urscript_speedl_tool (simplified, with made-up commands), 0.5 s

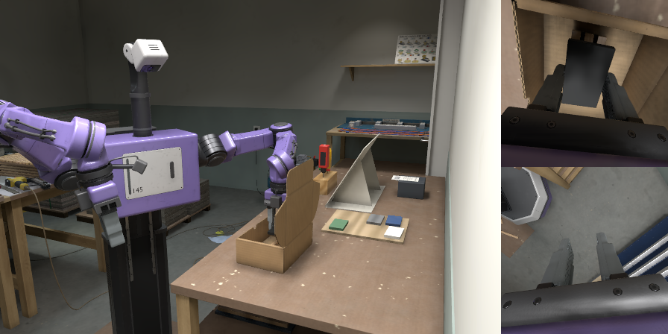R -289 333 797, 15 98 9, 52 0 -86, 34. L 91 502 1259, 0 100 0, 88 0 -48, 51. Base. Camera 574, 0 23 97, 100 1 0

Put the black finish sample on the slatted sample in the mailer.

right: speedl(in_tool([0.000, 0.000, 0.000, 0.00, 0.00, 0.00]), a=5)
right: rq_move(164)
left: speedl(in_tool([0.000, 0.000, 0.058, 0.00, 0.02, 0.00]), a=5)
left: rq_move(84)
set_base([0.000, 0.000, 0.000])
